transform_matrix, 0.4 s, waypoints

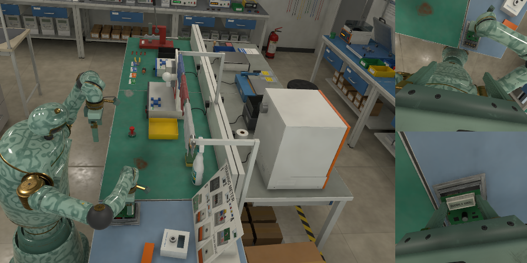R 475 -119 853, 0 1 -100, -2 -100 -1, 68. L 345 -48 1254, 0 0 -100, 0 -100 0, 110. Base. Camera 554 -1221 2107, 15 80 -58, 99 -12 9
right matrix: 1.000 -0.015 0.004 0.475 -0.015 -1.000 0.009 -0.119 0.004 -0.009 -1.000 0.853; gripper: 0.068
left matrix: 1.000 0.002 -0.001 0.345 0.002 -1.000 0.003 -0.048 -0.001 -0.003 -1.000 1.254; gripper: 0.110
base: 0.000 0.000 0.000

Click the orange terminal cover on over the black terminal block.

right matrix: 0.993 0.115 0.003 0.483 0.115 -0.993 0.006 -0.142 0.004 -0.005 -1.000 0.888; gripper: 0.065
left matrix: 1.000 0.002 -0.001 0.345 0.002 -1.000 0.003 -0.047 -0.001 -0.003 -1.000 1.254
